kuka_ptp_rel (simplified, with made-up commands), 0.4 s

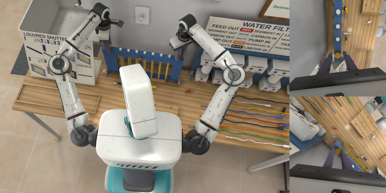R joints 121 28 -106 74 -64 97 11, 525 -175 1054, 1 0 -100, -54 84 -1, 26. L joints 115 26 -101 60 109 -102 -52, 564 210 1054, 0 0 -100, -100 -6 0, 46. Torso joints 302. Base. Camera -210 -33 2106, 42 2 -91, 6 -100 0

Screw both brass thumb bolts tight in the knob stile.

R: PTP_REL {A1 -0.04, A2 0.01, A3 0.04, A4 -0.04, A5 -0.01, A6 0.02, A7 -0.24}
R: GRIP(46.5)
